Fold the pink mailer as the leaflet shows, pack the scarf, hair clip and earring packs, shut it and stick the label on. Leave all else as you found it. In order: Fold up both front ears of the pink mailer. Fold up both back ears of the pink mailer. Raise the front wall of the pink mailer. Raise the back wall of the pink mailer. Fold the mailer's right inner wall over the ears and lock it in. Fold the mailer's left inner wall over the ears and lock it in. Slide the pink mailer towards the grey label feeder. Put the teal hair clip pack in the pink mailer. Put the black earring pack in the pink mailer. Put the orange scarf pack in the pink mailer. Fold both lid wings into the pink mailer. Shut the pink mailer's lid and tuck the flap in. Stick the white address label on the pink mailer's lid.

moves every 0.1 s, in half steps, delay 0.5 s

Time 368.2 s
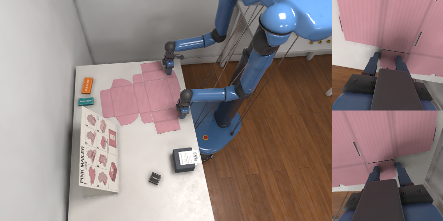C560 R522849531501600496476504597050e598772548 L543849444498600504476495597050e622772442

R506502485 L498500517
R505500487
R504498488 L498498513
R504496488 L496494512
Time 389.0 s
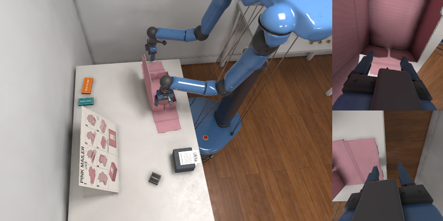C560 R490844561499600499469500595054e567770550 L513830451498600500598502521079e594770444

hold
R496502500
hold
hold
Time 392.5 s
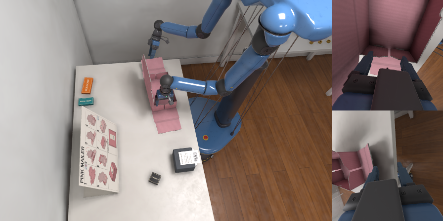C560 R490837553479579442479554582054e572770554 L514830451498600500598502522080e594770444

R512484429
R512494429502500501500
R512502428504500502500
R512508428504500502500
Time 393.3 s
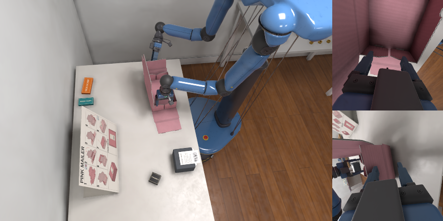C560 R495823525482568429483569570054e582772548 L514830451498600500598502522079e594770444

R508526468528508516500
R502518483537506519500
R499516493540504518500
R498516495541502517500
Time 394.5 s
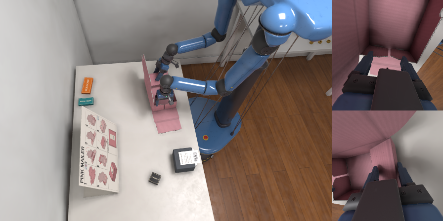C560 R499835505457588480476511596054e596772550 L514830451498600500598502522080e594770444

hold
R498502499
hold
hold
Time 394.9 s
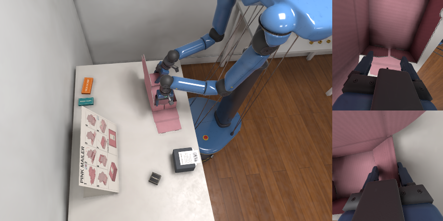C560 R499838505454588489476500597055e594772549 L514830451498600500598502522080e594770444

hold
hold
R491518513503500499490 L510522498501500498474
R487534525504500500490
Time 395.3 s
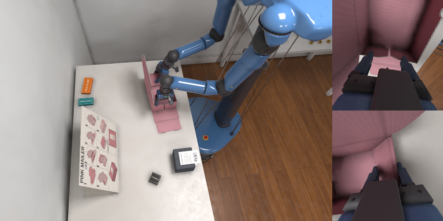C560 R499838505454588489476500597054e594772549 L514830451498600500598502522080e594770444

R488528523510500503460
R491514518514500503464 L508518497
R494508512513500502500 L499498493498494499500
R495508511514502503500 L496478482498484499500
L500480462500464500500
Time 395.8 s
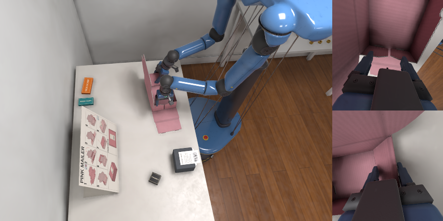C560 R498841507454588490476499597052e594772549 L514830451498600500598502522080e594770444

L511494440500442500500
L519504429499432502500
L519508424499430502500
R499514502 L517512423500428500500
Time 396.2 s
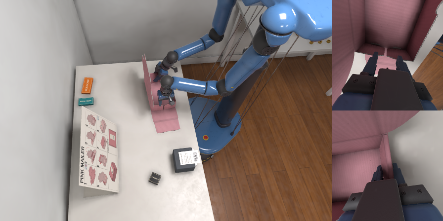C560 R497842509453588492475495597029e594772548 L515829450500600500597500526054e594770443

R497520501509500500500 L515514422500428500500
R495528502 L514522424498434499500
R493536501 L513534426499442497500
R491538500 L512546425501446498500
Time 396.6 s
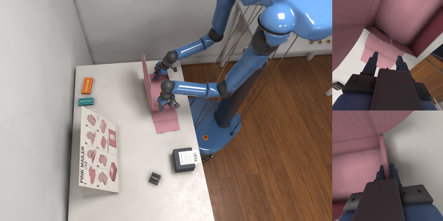C560 R496842510453588494476494597015e593772548 L517828437500600500576500565054e598771440

R491540500 L512554425500450500500
R493540501 L513560423498452499500
R493540501 L512558428498454499500
R493536501 L505536455498472499500
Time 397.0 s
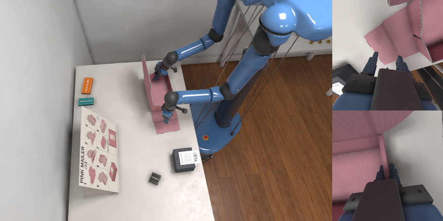C560 R496843510452588495477492597016e592772548 L522832420500600500533500594054e599771438

R495532502
L492504498
hold
hold
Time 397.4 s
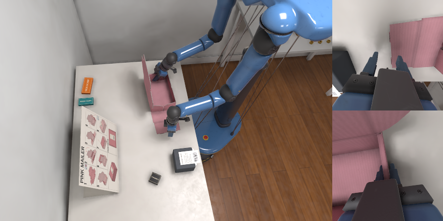C560 R496845510452588495476493597016e591772547 L526843404500600501494499600054e597770434

hold
hold
L492504498
L490506497
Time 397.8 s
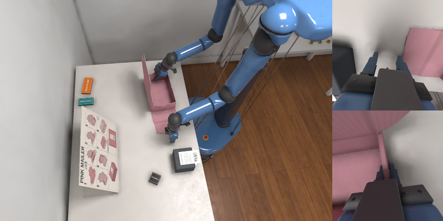C560 R496845510453588495476493597015e591772547 L527846400500600500486500599054e596770433

L488508496
L490506497
hold
hold
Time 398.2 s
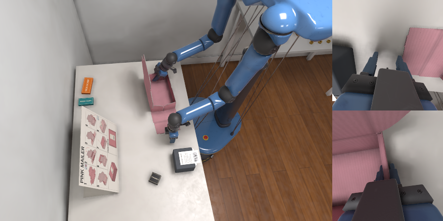C560 R496845510453588495476493597015e591772547 L527846400500600500487500599054e596770433

L488512496
L485522499501504498500
L484516510
L488508519
L491504513
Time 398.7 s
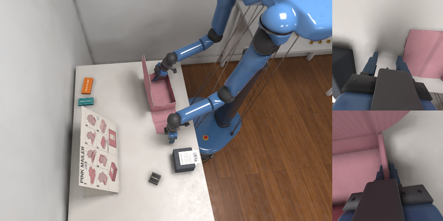C560 R496845510453588495476493597015e591772547 L526847400500600500487500599054e595770433

L495502506502500501500
L493502505501500507500
L493500505499500515500
L494498504499500524500
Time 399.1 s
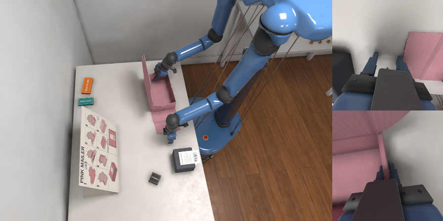C560 R496845510453588495476493597015e591772547 L524849401500600500488500599053e593769432

L494498504499500533500
L495496504502498535500
L496494507509494531500
L498492508519488523500
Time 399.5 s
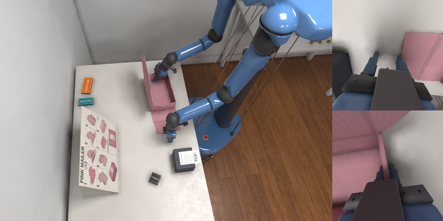C560 R496845510453588495476493597016e591772547 L524849401496600499488501599052e597770434

L497490510531484514500
L496488512540490509500
L494486512541498508500
L494492508527502505500
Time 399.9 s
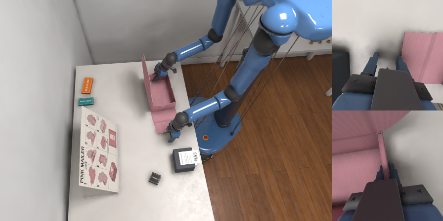C560 R496845510453588495476493597016e591772547 L524847401472596498486498599052e609772439

hold
hold
hold
L492490512519500503500
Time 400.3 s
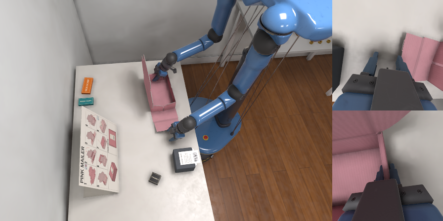C560 R496845510453588495476493597015e591772547 L524844403461590517478473594053e609772438

L491474522537500508500
L488462532543502509500
L485454542543502509500
L482450549535500507500
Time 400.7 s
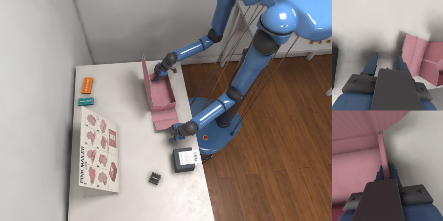C560 R496845510453588495476493597015e591772547 L524843404459588524479466592053e609772437

L481452555527500505500
L479458559516500504500
L475468561
L473484565
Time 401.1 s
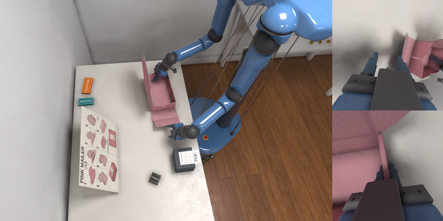C560 R496845510453588495476493597015e591772547 L523836410454577545482442580053e607772434

L474496568498502499500
L474506568495500497500
L474512568495500497500
L476512569
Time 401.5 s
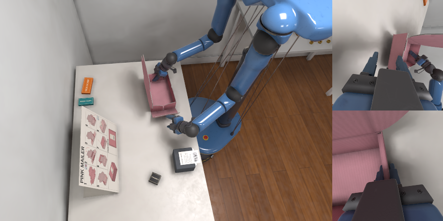C560 R496845510453588495476493597015e591772547 L520825422451566557484429569053e610772438

L478514565497500501500
L480524557489494503500
L482532547481492506500
L489528530470492502500
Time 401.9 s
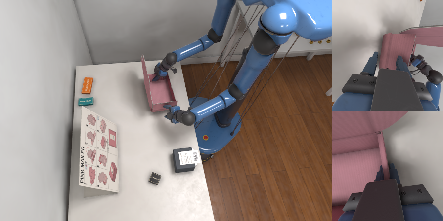C560 R496845510453588495476493597015e591772547 L515823438452568555484431571054e613772441

L494522512460494500500
L491518504456496498500
L492520503457496496500
L490520502458498494500
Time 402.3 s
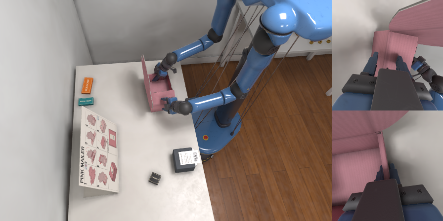C560 R496845510453588495476493597015e591772547 L512827451449571549483436575053e617772442

L489524499457500491500
L487534498458500490500
L486538497461500489500
L491528495476500494500
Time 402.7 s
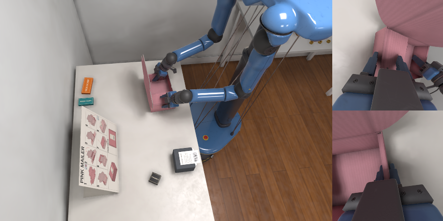C560 R496845510453588495476493597015e591772547 L511831454448582524480461590054e620772442

L493512496492500498500
hold
hold
L495522484499500497490
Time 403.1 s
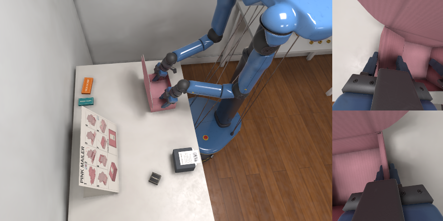C560 R496845510453588495476493597015e591772547 L510836455452588496478492597054e613772442

L495538470496500498490
L495532470490500497460
L496516478487500495460
L496508487488500496460
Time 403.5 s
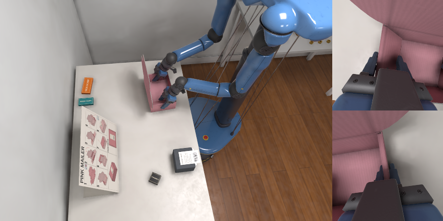C560 R496845510453588495476493597015e591772547 L510838455454588490478500598054e613772442

L496504494492500498500
L496504495
L496504494499500497461
L498504490
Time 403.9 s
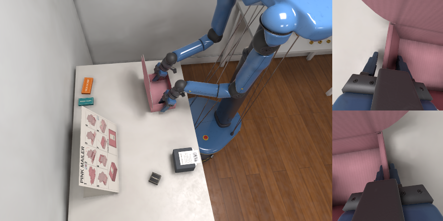C560 R496845510453588495476493597015e591772547 L510843450455588485478505597054e611772443

L496508494495500497500
L495514497
L493522501
L490530502
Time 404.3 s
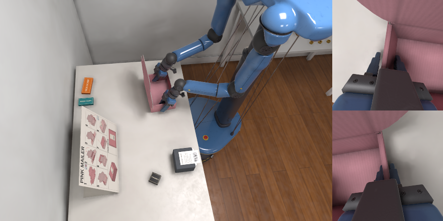C560 R495845509453588495476493597015e591772547 L510843450455588482478508597032e611772443

L488536501
L486540502
L486540502
L486540502
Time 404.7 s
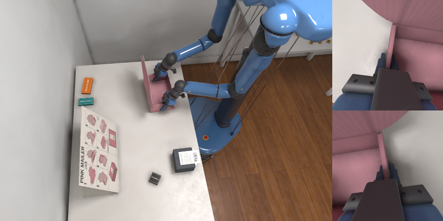C560 R495845509453588495476493597015e590772547 L510842448455588483478508597015e611772442

L486540502493500496500
L486536502
L487532503
hold
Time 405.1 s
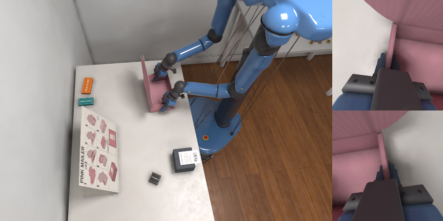C560 R495845509453588495476493597015e590772547 L510844448455588483478507597016e610772443

hold
R500520504502504501524 L488522505498500499524
R505510503497504501500 L492512507503500499500
R505500503496504500500 L495502506504500502500
